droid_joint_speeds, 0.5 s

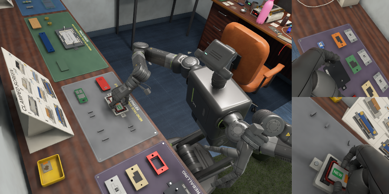R joints 86 55 -66 132 52 -85 59, 483 -179 877, 11 -1 -99, 97 20 10, 18, tips 17 23 107, 18 69 109, 6 44 64, -10 42 57, -22 41 52. L joints 66 127 0 140 117 -83 144, 307 324 1105, 68 -38 -63, -11 -90 42, 96, tips 15 12 123, 21 -106 124, 4 -106 125, -13 -107 122, -28 -104 102. Torso joints 165. Base. Camera 686 520 1746, -31 -61 -73, -94 33 11

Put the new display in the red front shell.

[0.00, 0.00, 0.03, -0.11, 0.18, 0.03, -0.06, 0.96, 0.000, -0.004, 0.002, -0.001, 0.004, 0.002, 0.000, 0.000, 0.000, 0.000, 0.000, 0.000, 0.000, 0.000, 0.000, 0.00, 0.00, 0.00, 0.00, 0.00, 0.00, 0.00, 0.00, 0.000, 0.000, 0.000, 0.000, 0.000, 0.000, 0.000, 0.000, 0.000, 0.000, 0.000, 0.000, 0.000, 0.000, 0.000, 0.000, 0.000, 0.000, 0.000]
